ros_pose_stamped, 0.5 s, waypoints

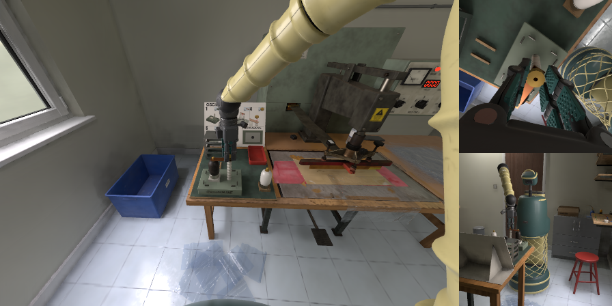R 677 35 191, 0 0 -100, -96 -29 0, 26. Head 3 34. Camera 138 6 571, 82 4 -57, 5 -100 0
pose: {position: {x: 0.6766, y: 0.0352, z: 0.1911}, orientation: {x: 0.804, y: -0.594, z: 0.001, w: 0.001}}
gripper: {position: 0.0260}
head: {pan: 0.052, tilt: 0.601}

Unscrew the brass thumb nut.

pose: {position: {x: 0.6771, y: 0.0346, z: 0.1909}, orientation: {x: 0.832, y: -0.554, z: 0.001, w: 0.001}}
gripper: {position: 0.0151}
